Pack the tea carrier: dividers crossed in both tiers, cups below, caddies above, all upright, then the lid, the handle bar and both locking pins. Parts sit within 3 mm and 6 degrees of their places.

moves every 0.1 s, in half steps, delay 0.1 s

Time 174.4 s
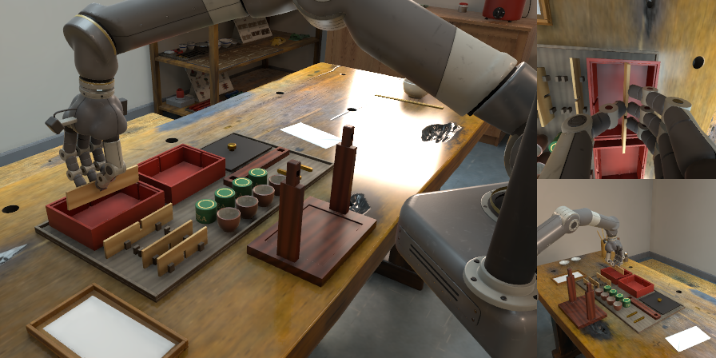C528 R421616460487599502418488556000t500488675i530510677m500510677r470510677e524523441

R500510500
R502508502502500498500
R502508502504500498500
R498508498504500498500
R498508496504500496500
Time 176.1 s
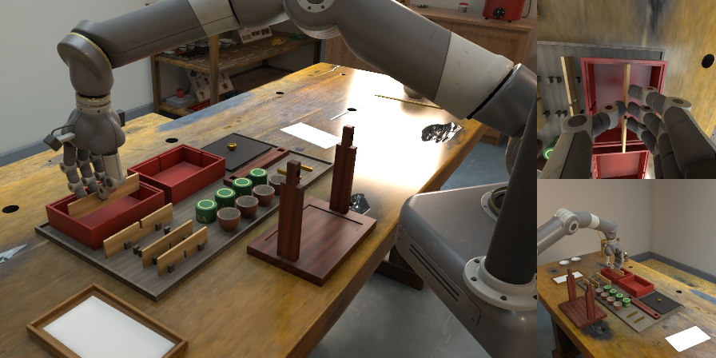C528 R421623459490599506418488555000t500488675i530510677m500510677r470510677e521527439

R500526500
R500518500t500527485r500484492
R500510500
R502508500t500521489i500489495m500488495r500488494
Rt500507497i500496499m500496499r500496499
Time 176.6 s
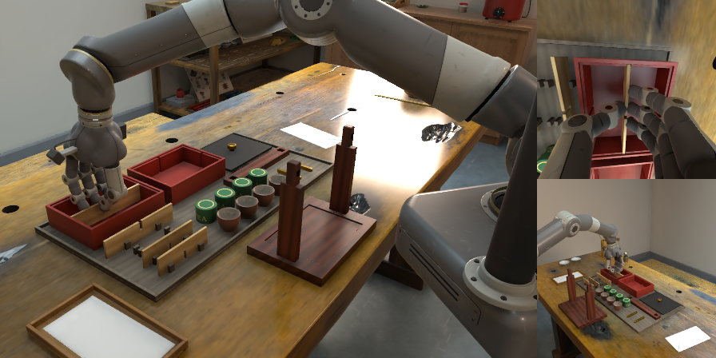C528 R421629459490599506418488555000t500488675i530510677m500510677r470509677e520529439

R500502500t500499500i500501500m500501500r500501500
Rt500498500i500502500m500502500r500502500
Rt500497500i500503500m500503500r500503500
Rm500503500r500503500
Ri500502500
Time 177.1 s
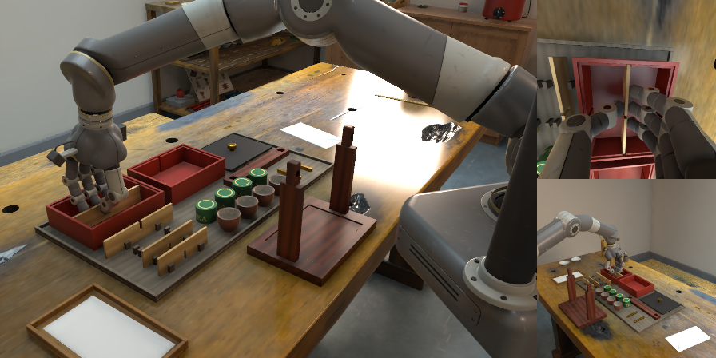C528 R421629459490599506418488555003t500485675i530512678m500512678r470512678e520529439

Ri500503500m500503500r500503500
Rt500499500
Rt500498500m500502500
Rr500501500
Rt500498501i500501500
hold
R500496500
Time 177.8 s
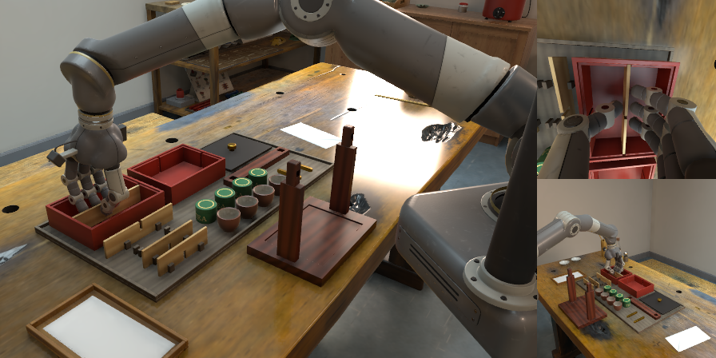C528 R421629459490599506418488555011t500482675i530516678m500516678r470516678e520530439

R500484500
R504468498
R519454487500500498500
R536448475t500501500
R559466458t500504499i500499500m500498500r500499500
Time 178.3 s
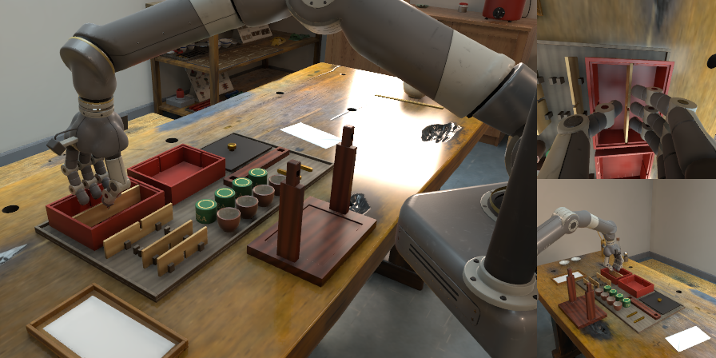C528 R425620456491599507418488555011t500481676i530516678m500516678r470516678e524521438

R578490446t500501500i500501500m500501500r500501500e552422498
R585502440498500498500i500499500m500499500r500499500
R587504438
R589504438498500496500
R589504438
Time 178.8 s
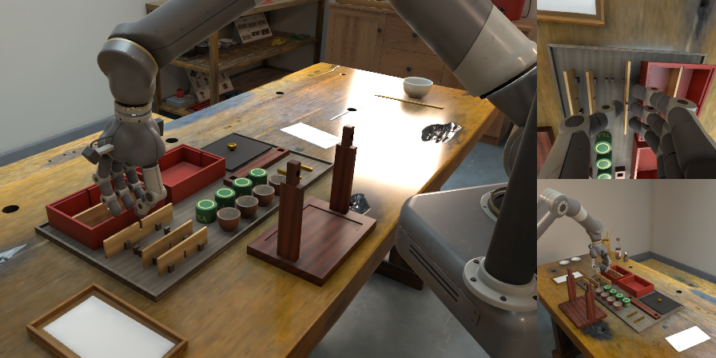C528 R445620442491599506418489555009t500483676i530516678m500515678r470515678e536504436

R583506440
R574508445496500498500
R551514464
R525520484
R508516495
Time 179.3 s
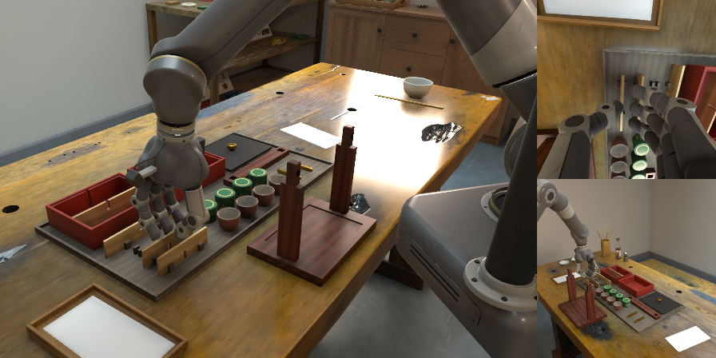C528 R464622429492600505417490556009t500483676i530515678m500515678r470515678e547492430

R502506498500500498500
hold
hold
hold
hold
R502506502
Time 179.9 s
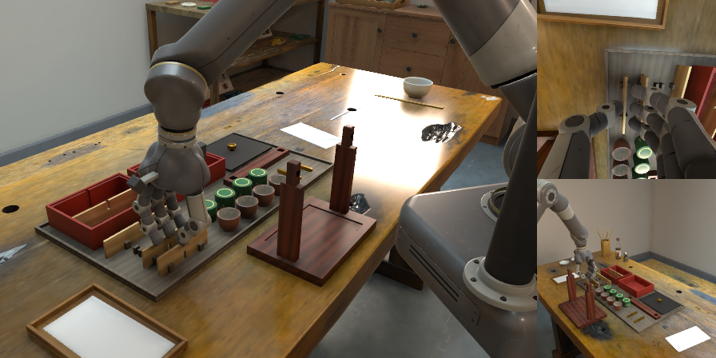C528 R465624428493600505417491556009t500483676i530515678m500515678r470515678e546492430

R502512502
R502520500
R500526500
R500524500
R500516500
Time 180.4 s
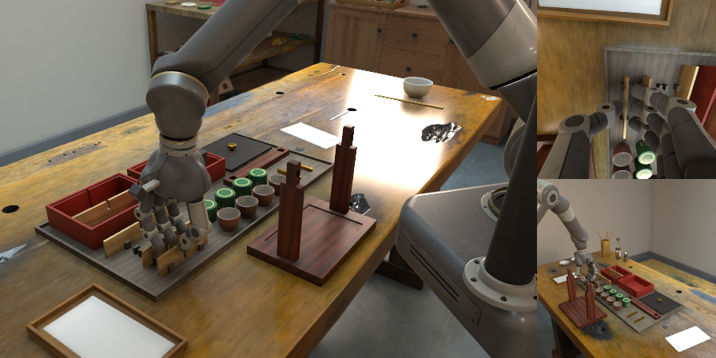C528 R465629428493600505417491556009t500483676i530515678m500515678r470515678e544495431

R500510500
R500506500
hold
hold
Rt500504500i500497500m500496500r500497500
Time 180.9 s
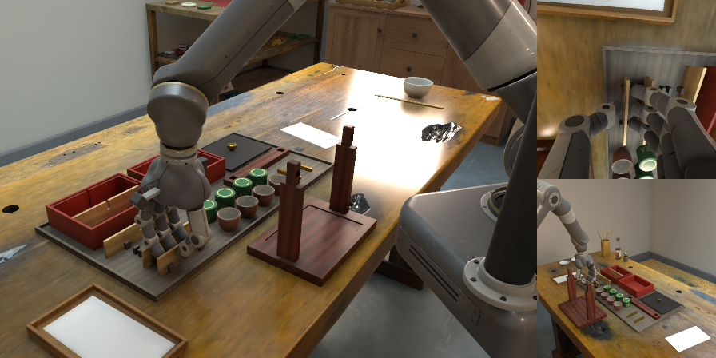C528 R465631428493600505417491556009t500483676i530515678m500515678r470515678e543495431

R500500500t500505500i500496500r500496500
Ri500496500m500495500r500496500
Rt500505500i500496500m500495500r500496500
Rt500499500i500496500m500500499r500499500
Rt500502499i500500499m500499499
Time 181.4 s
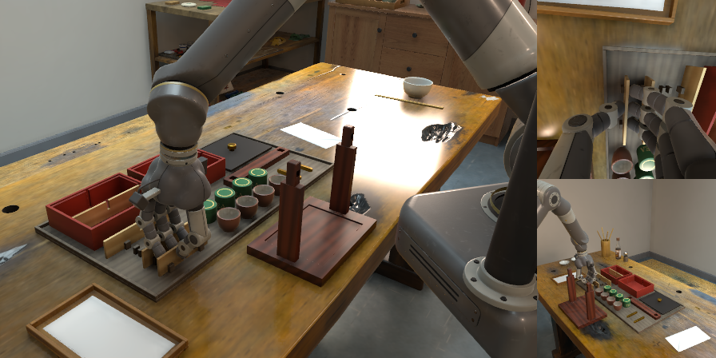C528 R465631428493600505417491556002t500486677i530511678m500511678r470511678e543495431

Rt500513494i500495497m500494497r500494497
Rt500525487i500490495m500487495r500488495
Rt500531482i500485493m500483493r500484493
Rt500529483i500484493
hold
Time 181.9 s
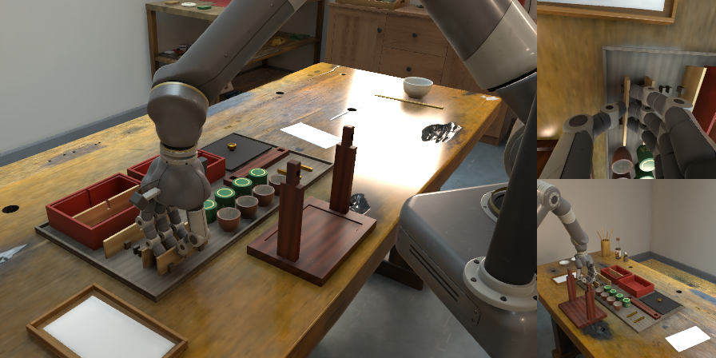C528 R465631428493600505417491556000t500488675i530511677m500510677r470510677e543495431

hold
R500482500
R498462502500498500500
R491442509500488500500
R481436519500476498500
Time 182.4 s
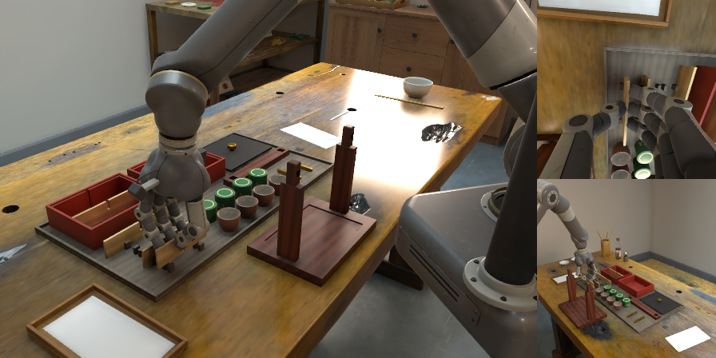C528 R464625429493600505416491554000t500488675i530510677m500510677r470510677e545494431

R466452530502460498500
R453476539504446498500
R449492542504438498500
R449496544502436500500
R449496544502438502500
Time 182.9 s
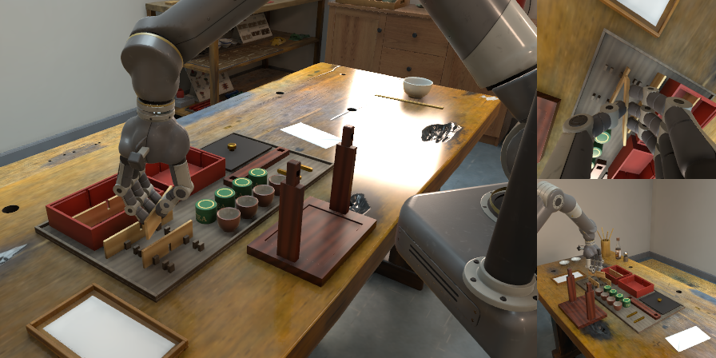C528 R453616438492600504401492510000t500488675i530510677m500510677r470510677e545496437

R448496546504438502500
R449496544504438502500
R449496542504436502500
R449496544504436504500
R449496544502438504500
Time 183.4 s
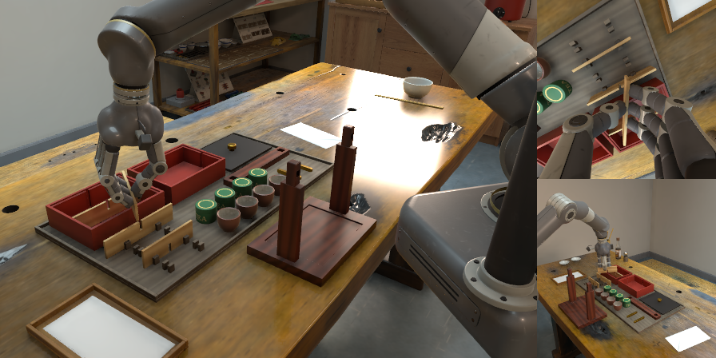C528 R437615452489599500416490446000t500488675i530510677m500510677r470510677e537511448

R453496543502442502500
R457498537502448502500
R470504524502464504500
R485512515502480504500
R493508508502490502500
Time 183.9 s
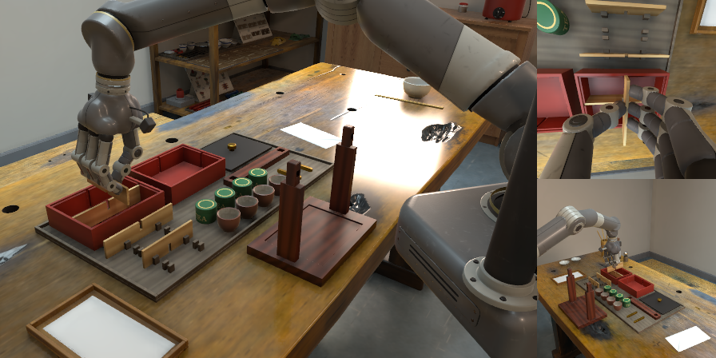C528 R427616460488599496445490417000t500488675i530510677m500510677r470510677e531523452

hold
hold
hold
R500502500500502500500
R500504500t500528484i500485494r500484493
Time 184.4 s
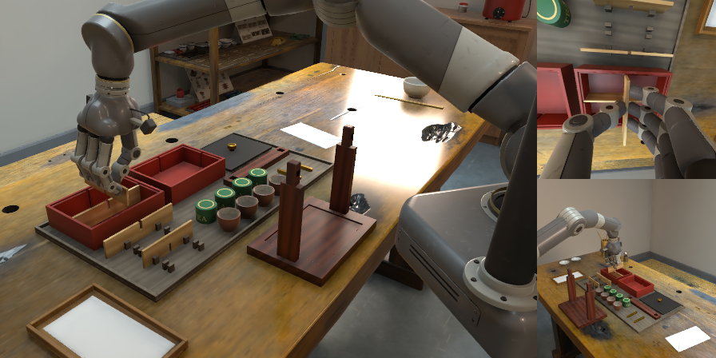C528 R427616460488599496445490417000t500488675i530510677m500510677r470510677e531524452

R500506500
R500508500
R502510498
R502508498498500498500
R502506500496500496500
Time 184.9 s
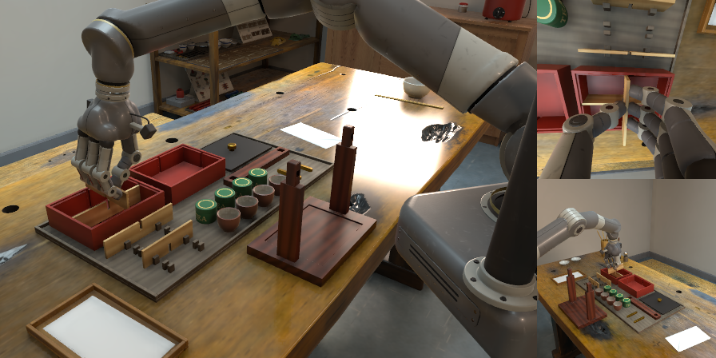C528 R427619460488599496445490417000t500488675i530510677m500510677r470510677e531524452

R500506500496500494500
R498508502496500494500
R496506502496500494500
R498506502496500496500
R498506500
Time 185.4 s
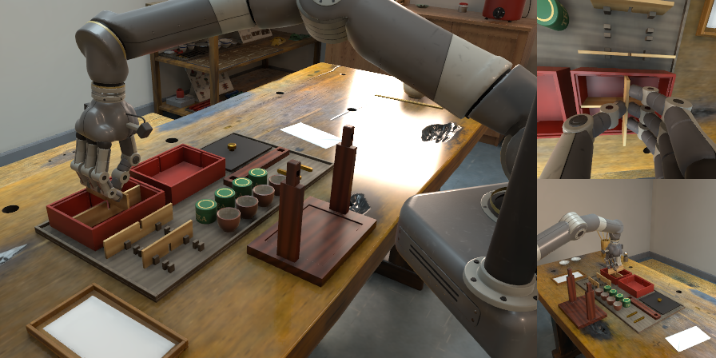C528 R427620460493599492445490417000t500488675i530510677m500510677r470510677e527529451

R500502500498500498500
hold
R500500500
hold
R500500500
R500506500
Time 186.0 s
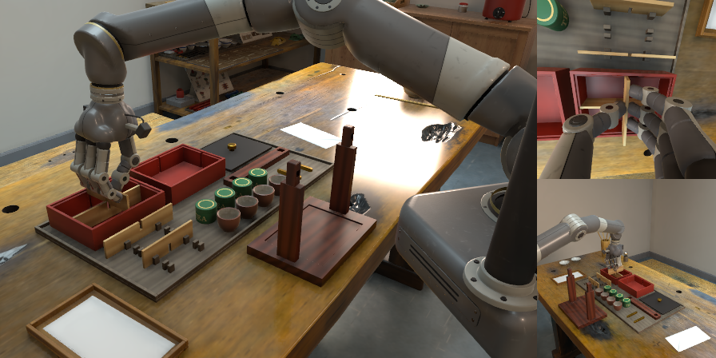C528 R427621460495599491445490417000t500488675i530510677m500510677r470510677e526532451

R502516500
R502526500500498502500
R500530500
R500526500500500500500
R500518500e501512508
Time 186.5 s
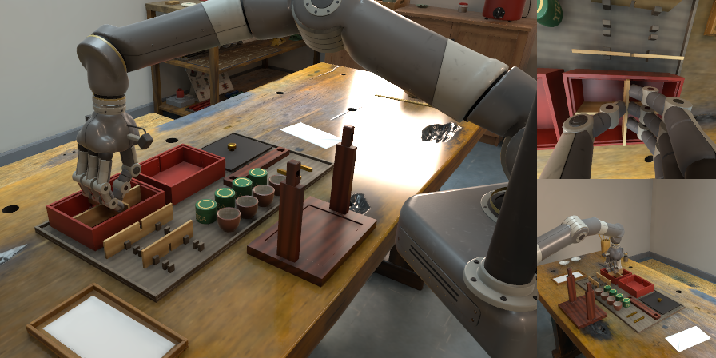C528 R427627460494599491445489417000t500488675i530510677m500510677r470510677e525534452

R502512500
R502508500t500521489i500488495m500488495r500488495
R500504500t500507497i500496499m500496499r500496499
Rt500499500i500501500m500501500r500501500
Rt500498500i500502500m500502500r500502500
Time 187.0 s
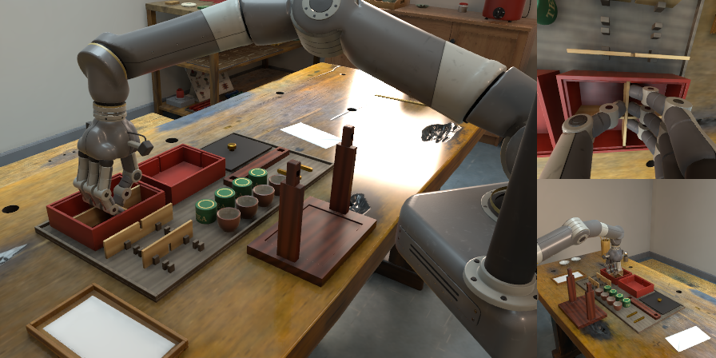C528 R427629460494599491445489417000t500487675i530511678m500511678r470510678e525535453

Rt500497500i500503500m500503500r500503500
Ri500503500m500503500r500503500
Rt500498500
Rt500498500i500502500m500502500r500502500
Rt500498500i500502500m500502500r500502500
Rt500498500
hold
Rm500501500r500501500
